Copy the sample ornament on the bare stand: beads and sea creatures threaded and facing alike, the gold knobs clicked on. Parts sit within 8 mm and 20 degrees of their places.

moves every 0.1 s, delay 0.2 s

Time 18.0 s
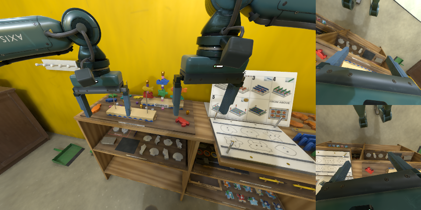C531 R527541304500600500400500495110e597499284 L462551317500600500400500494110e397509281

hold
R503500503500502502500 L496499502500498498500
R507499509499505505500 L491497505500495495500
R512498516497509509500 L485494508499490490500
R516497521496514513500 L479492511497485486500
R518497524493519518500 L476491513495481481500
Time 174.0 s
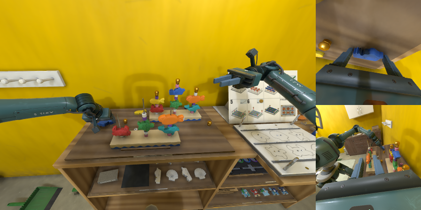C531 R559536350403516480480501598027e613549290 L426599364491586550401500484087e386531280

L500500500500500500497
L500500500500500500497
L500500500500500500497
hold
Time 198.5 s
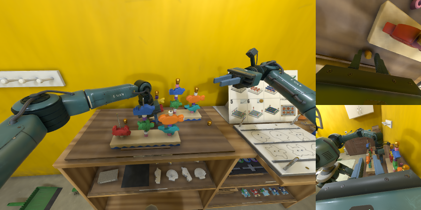C531 R559536350403516480480501598027e613549290 L493598358517598504596483523036e427540305

hold
hold
hold
L500491500
L501481499500501500500
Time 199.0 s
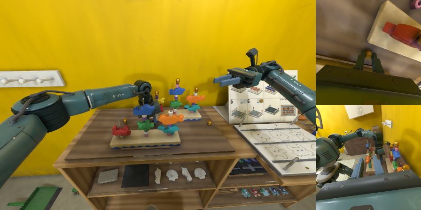C531 R559536350403516480480501598027e613549290 L493598358517598504596483523021e427540305

L502469497500503501500
L504461495500505502500
L506453493500508503500
L507449492501510504500
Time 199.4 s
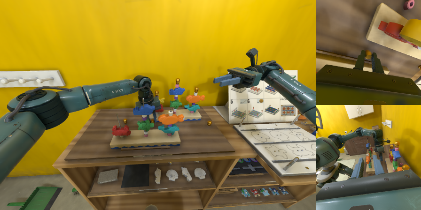C531 R559536350403516480480501598027e613549290 L493591357517599504596483521021e428537305

L507447491501512504500
L506446491500514505500
L507447490500515505500
L510450487500515505500
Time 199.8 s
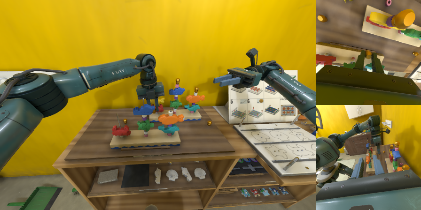C531 R559536350403516480480501598027e613549290 L496570354512599503599487508021e432526304

L518464478500515505500
L526479469500515505500
L529496466500512505500
L526506470499509503500e512495498
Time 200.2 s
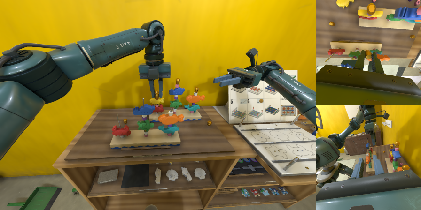C531 R559536350403516480480501598027e613549290 L501550348506600501599494486021e442516301

L520510478499505502500
L513508485499503501500
L507505492
hold
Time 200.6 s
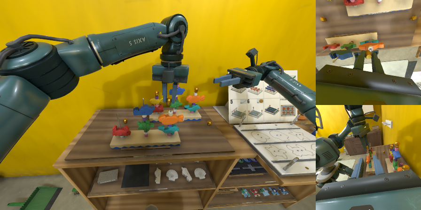C531 R559536350403516480480501598027e613549290 L511551336500600500596500472021e447513300

hold
hold
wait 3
L498499499497500501500
L496498498495500502500
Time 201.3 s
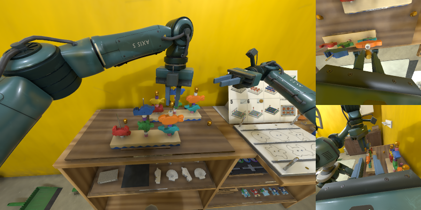C531 R559536350403516480480501598027e613549290 L513552334500600499596500471021e448514300

L496499498494500502500
L497499498494500502500e506498498
L498499499
hold
